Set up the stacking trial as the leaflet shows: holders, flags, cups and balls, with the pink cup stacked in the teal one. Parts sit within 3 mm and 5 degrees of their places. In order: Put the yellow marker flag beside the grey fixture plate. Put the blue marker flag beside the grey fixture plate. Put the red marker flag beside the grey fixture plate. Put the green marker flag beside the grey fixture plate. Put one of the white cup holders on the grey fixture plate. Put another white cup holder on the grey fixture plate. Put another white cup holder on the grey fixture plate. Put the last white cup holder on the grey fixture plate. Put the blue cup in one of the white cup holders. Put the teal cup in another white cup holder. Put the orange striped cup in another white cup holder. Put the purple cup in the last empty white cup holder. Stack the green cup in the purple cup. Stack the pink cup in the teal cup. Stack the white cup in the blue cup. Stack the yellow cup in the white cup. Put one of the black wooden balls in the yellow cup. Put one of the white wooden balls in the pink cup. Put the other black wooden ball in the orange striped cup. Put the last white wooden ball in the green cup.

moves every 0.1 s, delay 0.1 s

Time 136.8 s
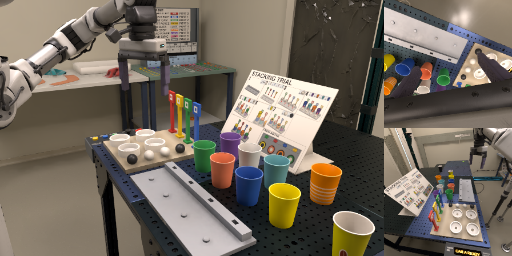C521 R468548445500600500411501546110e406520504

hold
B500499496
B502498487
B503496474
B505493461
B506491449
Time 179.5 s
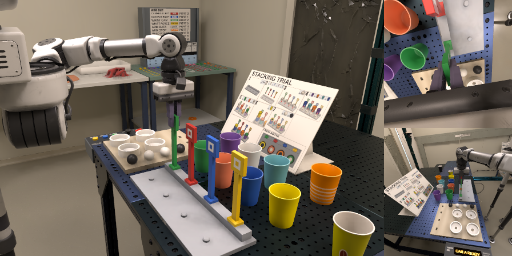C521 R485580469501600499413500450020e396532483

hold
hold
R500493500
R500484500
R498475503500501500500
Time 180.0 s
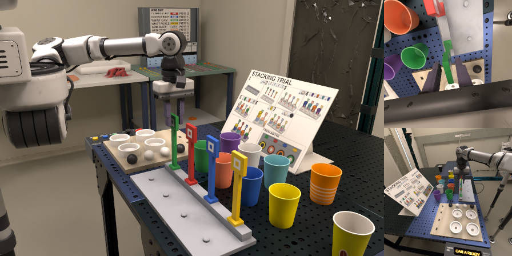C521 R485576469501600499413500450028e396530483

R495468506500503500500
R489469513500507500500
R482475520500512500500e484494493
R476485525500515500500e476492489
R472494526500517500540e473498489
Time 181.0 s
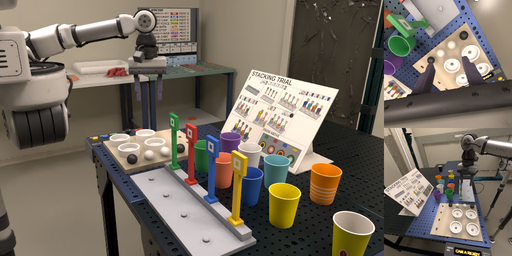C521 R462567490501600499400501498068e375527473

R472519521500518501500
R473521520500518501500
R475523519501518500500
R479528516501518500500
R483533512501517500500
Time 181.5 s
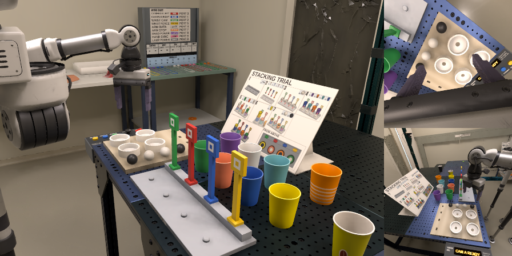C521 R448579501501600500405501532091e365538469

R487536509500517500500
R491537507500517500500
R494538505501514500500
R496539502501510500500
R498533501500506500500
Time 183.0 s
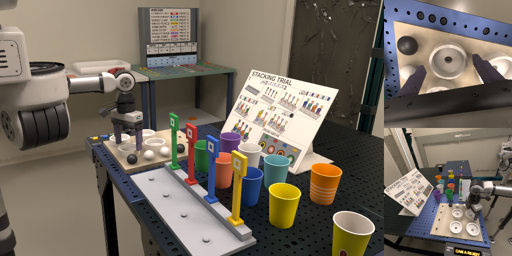C521 R443613504501600500418501558091e360556466

R500513500
R500507500
hold
hold
R500500500500500500477
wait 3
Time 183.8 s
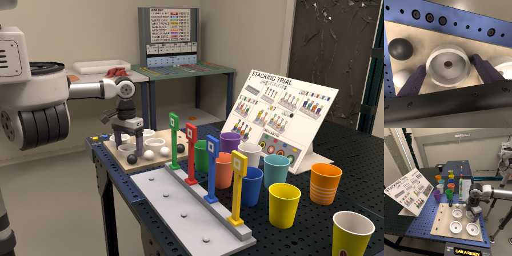C521 R443618504501600500418501558091e361558466

hold
hold
hold
hold
R501490498
R503480496
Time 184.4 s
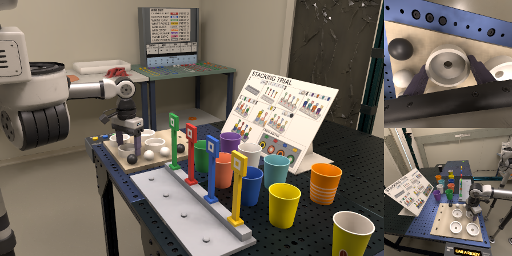C521 R443618504501600500418501558075e361558466

R509470488
R515466479
R520468469
R522474462
R524480458e513493510
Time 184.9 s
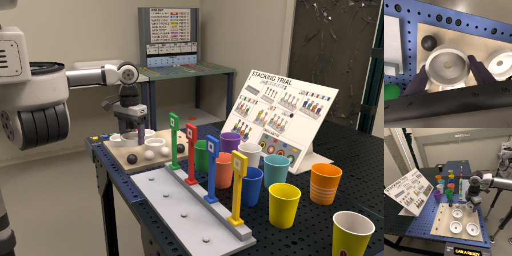C521 R450601493501600500418500558075e363549469

R525485457
R525490456
R525491455
R526492454
R526493454
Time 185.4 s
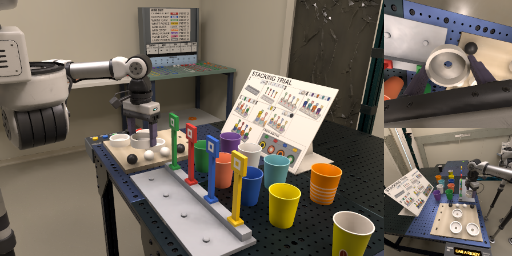C521 R462595471500600500418500558075e372546475

R526494455
R526494456
R527494455
R527496455
R528500456
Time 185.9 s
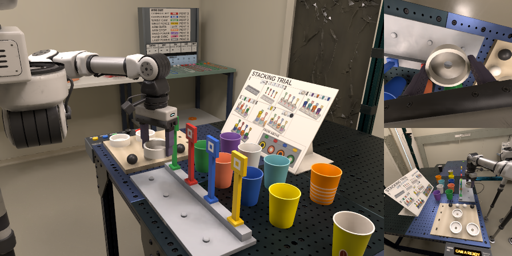C521 R476592447500600500418500558075e393539484

R527505456
R526511456
R525516457
R524519458
R523520458
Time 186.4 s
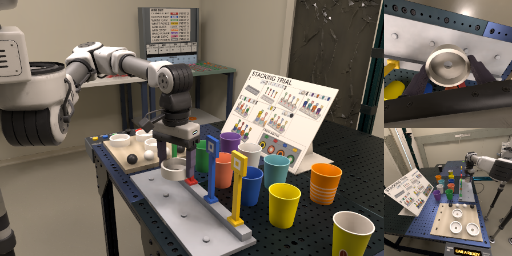C521 R491597420500600500418500558075e433534486

R523521458
R522523458
R521524460
R519523464
R515519473
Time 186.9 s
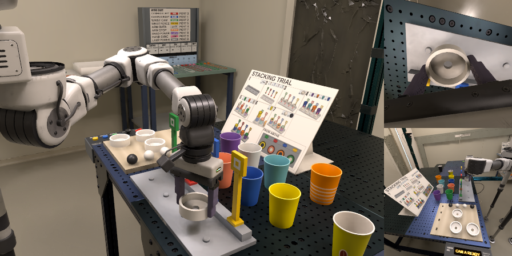C521 R503609398500600500418500558075e464538476

R509514483
R504507492
hold
R500500500500501500500
R500500500
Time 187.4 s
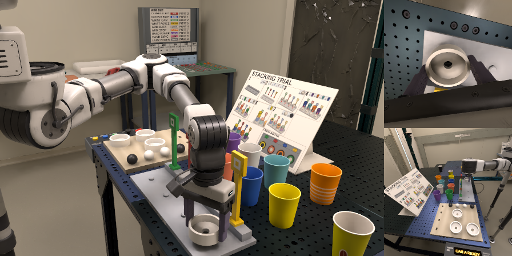C521 R506614391501600499418501558075e470541473

hold
hold
R501502500
R501504500
R501505500
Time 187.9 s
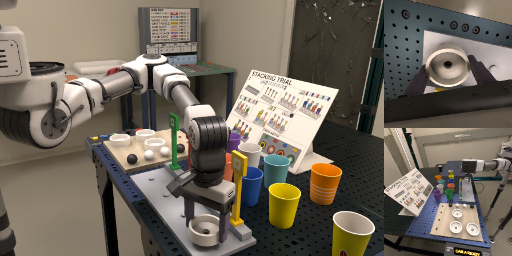C521 R507615391501600499419501559075e470541473

R500505500
R500505500
R500505500
R500505500
R500505500
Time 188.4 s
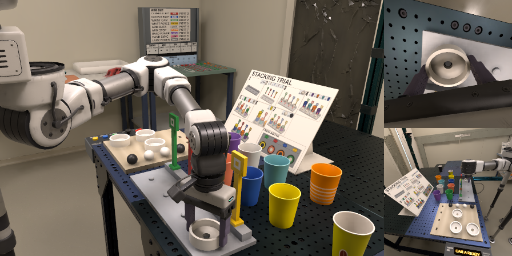C521 R507617391501600499419501559075e470542473

R500503500
hold
R500500500
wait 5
R500500500500500500514
R500500500500500500513
hold
hold
hold
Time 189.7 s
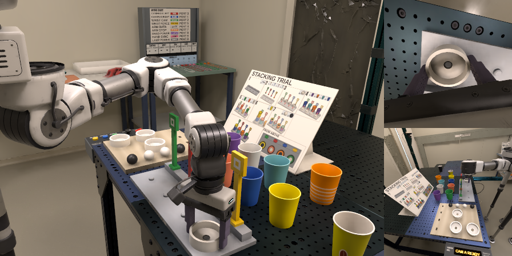C521 R507618391501600499419501559087e470543473

hold
R500495500
R500486500
R496480506
R490479517
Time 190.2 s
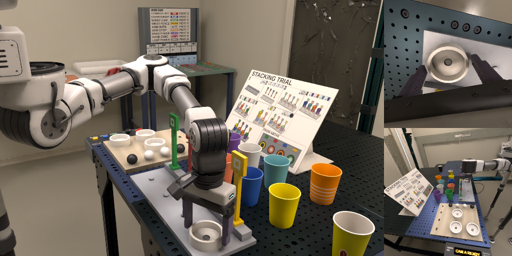C521 R506613392501600499419501559088e469540474

R484482529
R479488540500499500500
R476495546
R475501548
R475506548500499501500
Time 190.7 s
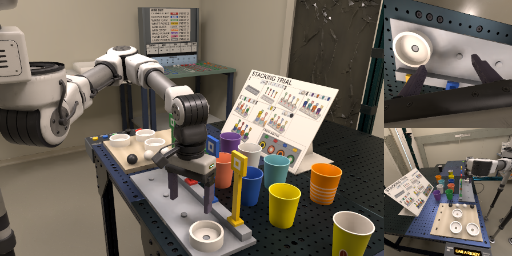C521 R496608411501600499418501558088e448536483

R475510547500498501500
R475512547501498500504e436507505
R474511547e437507499
R473507546500499500500
R471502545500498500500
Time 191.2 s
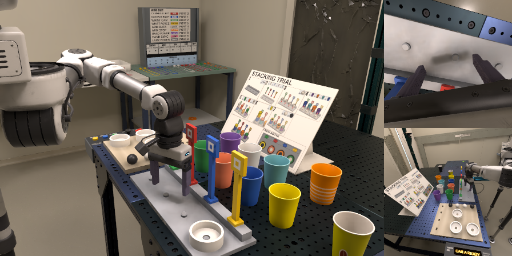C521 R483613437501600500417501556092e412539488

R470496544
R469490544501499501500
R470486544501498501500
R472485544
R475485545
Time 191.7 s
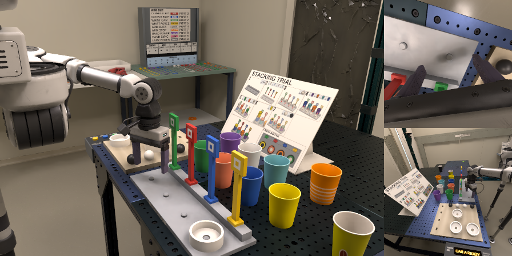C521 R465608463501600500415501553092e376536476

R479486548500499500500
R485488550501498500500
R491492552501498501500
R498497554
R504501554500499500500
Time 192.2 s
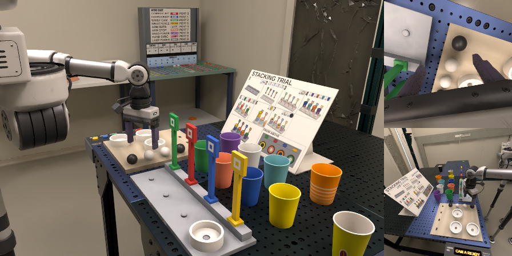C521 R458602488500600500414500551092e369535471

R509505553
R512508550501499500500
R512510542
R510511529
R507508517
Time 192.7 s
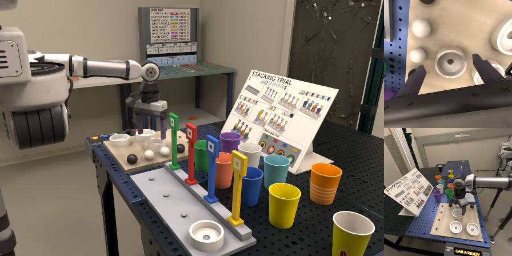C521 R463606515501600500414501550092e381540479

R504504507
hold
hold
hold
R501506500
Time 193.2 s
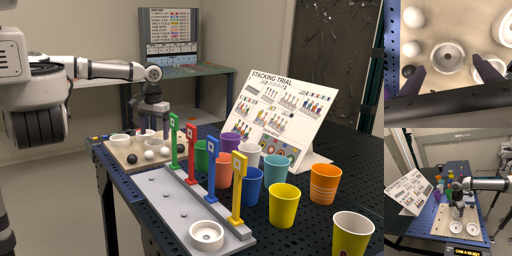C521 R464607517501600500414500550092e382540480

R502513500
R502518499
R500519499
R500517500
R500513500
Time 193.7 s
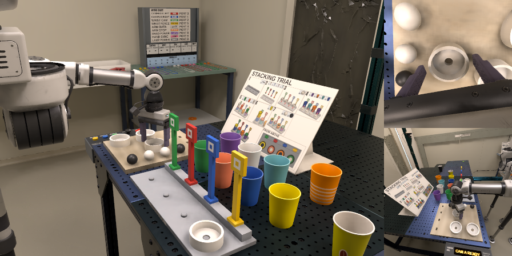C521 R465616516501600500414501550092e383545480

R500507500
hold
hold
R500500500500500500477
hold
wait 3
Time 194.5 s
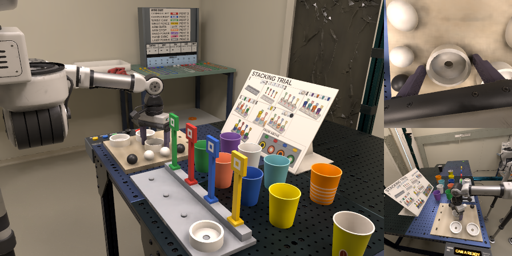C521 R465617517501600501414500550092e383546480

hold
hold
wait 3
R500490499
R500479496
R498469487
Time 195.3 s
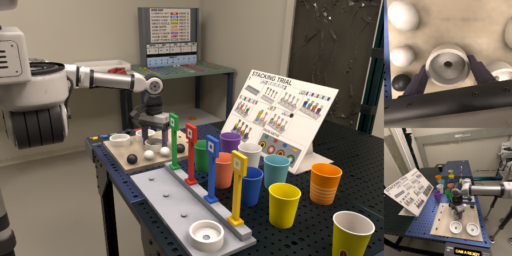C521 R465616516501600500414501550075e382545480

R496465476e488484492
R494468464
R494476456
R493483451
R493487449
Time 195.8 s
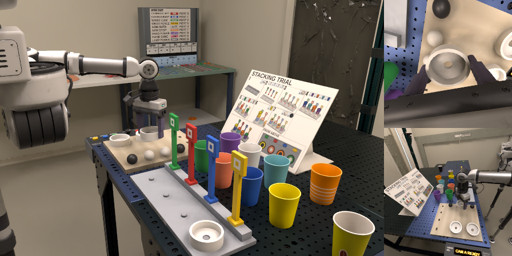C521 R463600501501600501414500550075e376536476

R495490448
R499491448
R506491449
R513491450
R520492451
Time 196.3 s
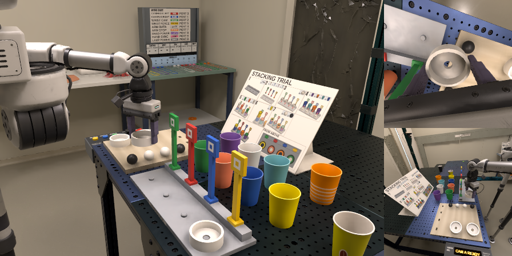C521 R462594471500600501414500550075e372529472

R525492453
R528493455
R529494455499500500500e545484515
R529497455e550487514
R529500455e554504519
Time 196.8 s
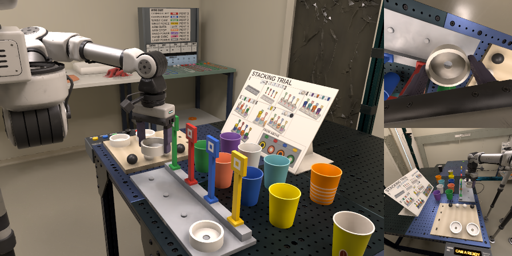C521 R475590446500600501414500550075e395521480

R529505456e560508516
R527511457
R524521460
R521529463
R516536470
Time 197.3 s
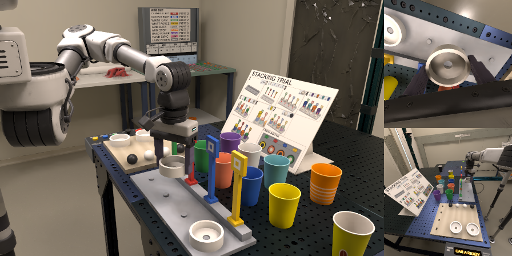C521 R488595425500600501414500550075e422523484

R511539478
R506534486
R503524493
R501512497
hold
